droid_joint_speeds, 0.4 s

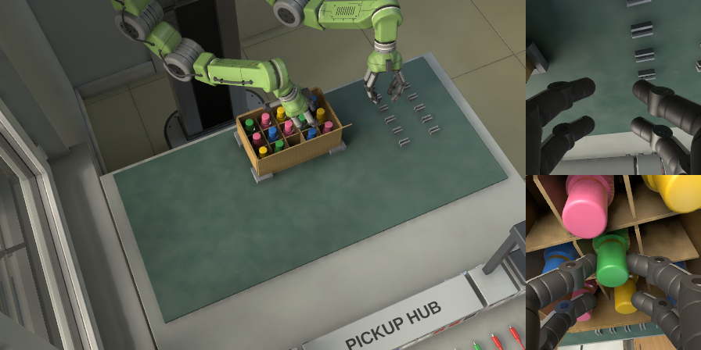R joints -39 3 33 80 154 119 18, 437 169 116, 9 39 -92, -97 26 2, 19, tips 19 -18 146, 18 17 147, -18 23 147, -18 -24 147. L joints 35 -18 60 77 152 129 1, 485 388 158, 39 -10 -92, 25 97 0, 29, tips 18 23 146, 18 -23 147, -18 -24 147, -18 24 147. Torso joints 747. Base. Camera 1333 -285 1647, -45 15 -88, 39 92 -4

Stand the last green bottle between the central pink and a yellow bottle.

[0.00, 0.01, -0.02, -0.01, 0.02, -0.04, 0.02, 0.97, 0.002, -0.017, 0.002, 0.000, 0.024, 0.004, 0.000, 0.000, 0.000, 0.000, 0.000, 0.000, 0.00, 0.00, 0.00, 0.00, 0.00, 0.00, 0.00, 0.77, 0.000, 0.000, 0.000, 0.000, 0.000, 0.000, 0.000, 0.000, 0.000, 0.000, 0.000, 0.000, 0.000, 0.000, 0.000, 0.000]
